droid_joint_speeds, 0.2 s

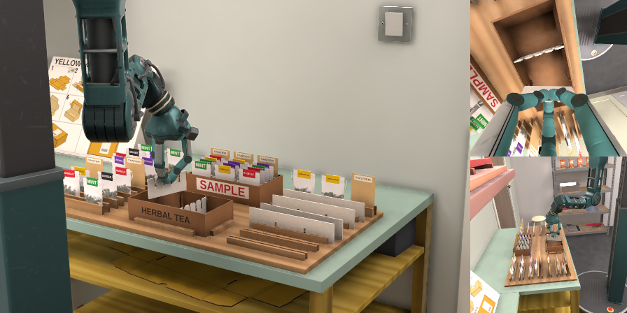R joints -48 -1 106 -37 -92 -108, 335 191 111, 0 5 -100, -87 49 3, 0, tips 0 -7 151, 6 3 152, -9 5 153. Torso joints 797. Base. Camera -599 -1185 614, 61 75 -27, 77 -64 -1

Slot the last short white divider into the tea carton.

[0.01, -0.02, -0.06, 0.01, 0.09, 0.03, 0.98, 0.000, 0.000, 0.000, 0.000, 0.000, 0.000, 0.000, 0.000, 0.000, 0.000, 0.000, 0.000, 0.00]
